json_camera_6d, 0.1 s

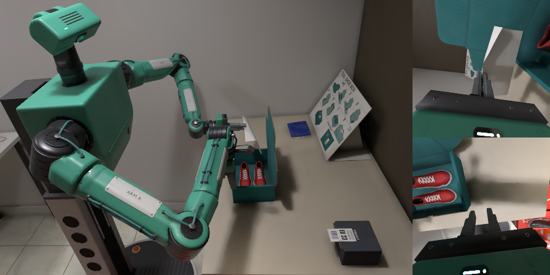R 99 166 1153, 25 81 53, -5 56 -83, 25. L 164 -48 1382, 100 -4 3, 2 83 55, 2. Base. Camera 940, -12 -83 -55
{"right": {"position": [0.099, 0.166, 1.153], "rotation": [0.967, -0.177, -0.181, -0.053, 0.556, -0.830], "gripper": 0.025}, "left": {"position": [0.164, -0.048, 1.382], "rotation": [0.046, 0.549, -0.835, 0.022, 0.835, 0.550], "gripper": 0.002}, "base": [0.000, 0.000, 0.000]}

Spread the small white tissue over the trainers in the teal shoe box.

{"right": {"position": [0.098, 0.166, 1.153], "rotation": [0.967, -0.178, -0.181, -0.053, 0.556, -0.829], "gripper": 0.025}, "left": {"position": [0.174, -0.024, 1.345], "rotation": [0.046, 0.552, -0.832, 0.013, 0.833, 0.553], "gripper": 0.000}, "base": [0.000, 0.000, 0.000]}
